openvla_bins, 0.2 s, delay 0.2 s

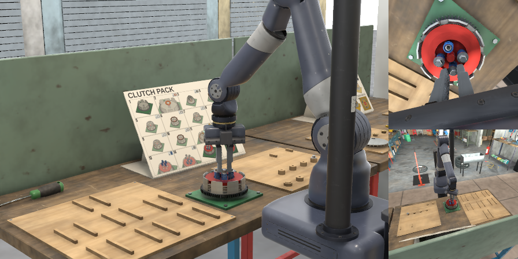R 85 107 1564, 2 97 23, 100 -4 9, 16. Base. Camera 1422, -2 -97 -23

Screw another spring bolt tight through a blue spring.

128 128 129 128 128 128 0 128 128 128
